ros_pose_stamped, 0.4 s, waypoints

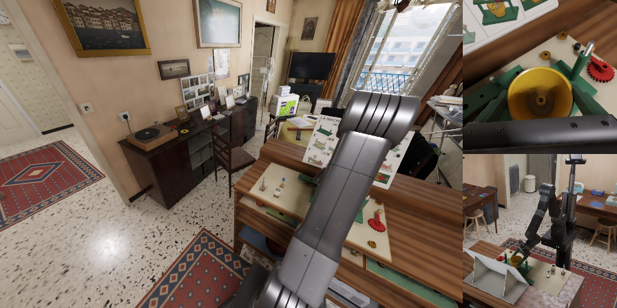R 634 -91 86, 60 -40 -69, -55 -84 0, 103. Base. Camera -95 50 687, 68 47 -57, 57 -82 0
pose: {position: {x: 0.6337, y: -0.0906, z: 0.0862}, orientation: {x: 0.882, y: -0.261, z: 0.375, w: 0.113}}
gripper: {position: 0.1026}
base: {forward: 0.0000, left: 0.0000, turn_left: 0.000}

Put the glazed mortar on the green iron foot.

pose: {position: {x: 0.6337, y: -0.0906, z: 0.0862}, orientation: {x: 0.882, y: -0.262, z: 0.375, w: 0.111}}
gripper: {position: 0.1100}
